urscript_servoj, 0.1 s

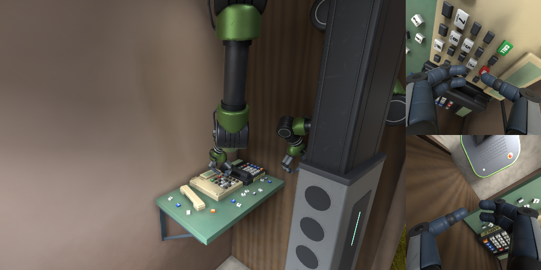R joints -18 -42 119 -31 -103 -51, 154 -255 928, 0 0 -100, 36 93 0, 18, tips 0 -18 130, 12 17 131, -12 17 130. L joints -40 7 70 -29 -62 -94, 435 -61 856, -7 -23 -97, 85 50 -18, 23, tips 0 21 130, 12 -20 131, -12 -19 130. Torso joints 826. Base. Camera -318 615 1392, 77 -56 -30, -59 -81 0
servoj([-0.3160, -0.7289, 2.0801, -0.5368, -1.8051, -0.8920]) # right
rq_move(218) # right
set_thumb([0.000, -0.018, 0.130]) # right
set_index([0.012, 0.017, 0.131]) # right
set_middle([-0.012, 0.017, 0.130]) # right
servoj([-0.7068, 0.1158, 1.2265, -0.5076, -1.0797, -1.6424]) # left
rq_move(208) # left
set_thumb([0.000, 0.021, 0.130]) # left
set_index([0.012, -0.020, 0.131]) # left
set_middle([-0.012, -0.019, 0.130]) # left
set_torso([0.826])
set_base([0.000, 0.000, 0.0000])

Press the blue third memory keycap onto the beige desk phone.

servoj([-0.3168, -0.7291, 2.0802, -0.5365, -1.8052, -0.8910]) # right
set_thumb([0.000, -0.019, 0.130]) # right
set_middle([-0.012, 0.017, 0.131]) # right
servoj([-0.8084, 0.0270, 1.3382, -0.5847, -1.3805, -1.1685]) # left
rq_move(203) # left
set_thumb([0.000, 0.022, 0.130]) # left
set_index([0.012, -0.021, 0.131]) # left
set_middle([-0.012, -0.021, 0.130]) # left
set_base([0.000, 0.000, 0.0001])
